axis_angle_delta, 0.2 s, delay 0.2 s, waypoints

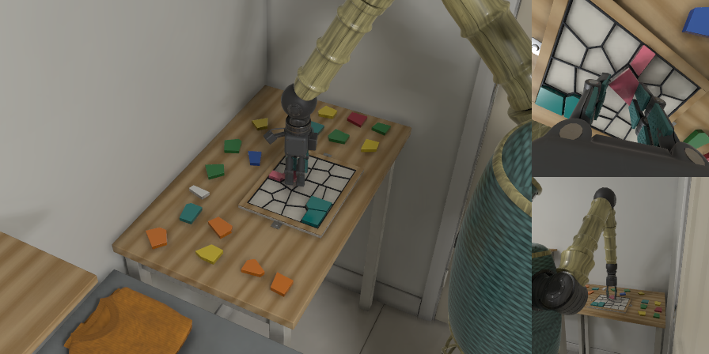R 671 -141 52, 0 0 -100, 37 -93 0, 43. Base. Camera 28 978 1173, 41 -63 -66, -84 -55 -1

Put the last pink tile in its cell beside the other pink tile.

position: -0.2 -0.1 -1.6; rotation: -0.22 -0.33 0.92 0.1; gripper: 4.1
base: 0.0 0.0 0.1
